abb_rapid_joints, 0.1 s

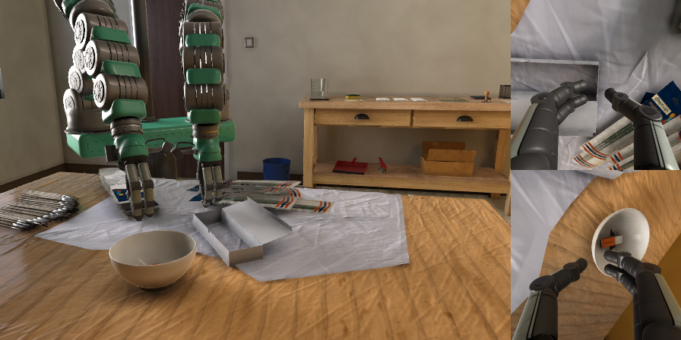R joints -19 15 24 19 -48 10 16, 787 -292 806, 42 -3 -91, 90 -6 42, 24, tips 0 -21 145, 12 20 146, -12 20 146. L joints -40 20 10 14 -11 21 18, 673 -96 768, 0 0 -100, -99 14 0, 24, tips 0 22 146, 12 -20 147, -12 -20 146. Camera 1560 -514 1080, -82 51 -24, 53 85 -1
T_ROB_R: MoveAbsJ [-18.6,15.0,23.9,18.9,-47.7,10.3,15.9], vmax, fine, tool0;
T_ROB_R: g_MoveTo 23.8;
T_ROB_R: Set_thumb [0.0,-21.1,145.5];
T_ROB_R: Set_index [11.5,19.6,146.3];
T_ROB_R: Set_middle [-11.5,19.9,146.3];
T_ROB_L: MoveAbsJ [-39.6,20.1,10.5,13.7,-11.4,21.4,18.2], vmax, fine, tool0;
T_ROB_L: g_MoveTo 24.5;
T_ROB_L: Set_thumb [0.0,21.6,145.8];
T_ROB_L: Set_index [11.5,-20.1,146.8];
T_ROB_L: Set_middle [-11.5,-19.9,146.2];

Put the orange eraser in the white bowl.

T_ROB_R: MoveAbsJ [-19.9,16.1,24.5,18.2,-45.4,9.9,13.6], vmax, fine, tool0;
T_ROB_R: g_MoveTo 23.7;
T_ROB_R: Set_thumb [0.0,-20.7,145.3];
T_ROB_R: Set_index [11.5,19.8,146.2];
T_ROB_R: Set_middle [-11.5,20.3,146.1];
T_ROB_L: MoveAbsJ [-39.6,20.6,10.5,13.8,-11.1,20.7,18.2], vmax, fine, tool0;
T_ROB_L: Set_thumb [0.0,21.7,145.3];
T_ROB_L: Set_index [11.5,-20.2,147.1];
T_ROB_L: Set_middle [-11.5,-20.2,146.3];
